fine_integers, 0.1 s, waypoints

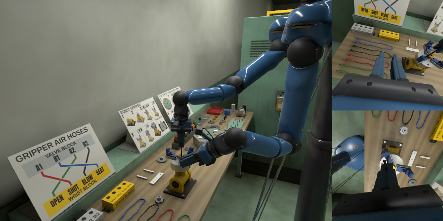R 549 223 1077, 0 0 -100, 99 14 0, 4. L 494 419 1099, 81 -14 -57, -17 -98 0, 20. Base. Camera 347 1181 1542, 26 -92 -29, -96 -27 -3
54879,22317,107654,20542,23751,-27,447,49359,41947,109863,27052,-2348,14088,1968,0,0,0

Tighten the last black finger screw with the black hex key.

54569,21352,108098,15274,27435,-26,0,49363,41842,109965,27027,-2547,14070,1968,-1,-8,-3
